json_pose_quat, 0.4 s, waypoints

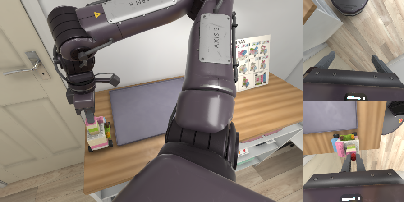R 412 -253 186, 9 8 -99, -70 71 0, 14. L 504 90 140, 0 0 -100, 0 100 0, 110. Base. Head -63 43. Camera 93 -75 545, 33 -65 -69, -89 -45 0
{"right": {"position": [0.412, -0.253, 0.186], "rotation": [0.058, -0.378, 0.924, 0.022], "gripper": 0.014}, "left": {"position": [0.504, 0.090, 0.140], "rotation": [0.001, 0.000, -1.000, -0.001], "gripper": 0.110}, "base": [0.000, 0.000, 0.000], "head": [-1.098, 0.752]}

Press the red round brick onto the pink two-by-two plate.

{"right": {"position": [0.411, -0.253, 0.178], "gripper": 0.000}, "left": {"rotation": [0.002, 0.000, -1.000, -0.001]}}
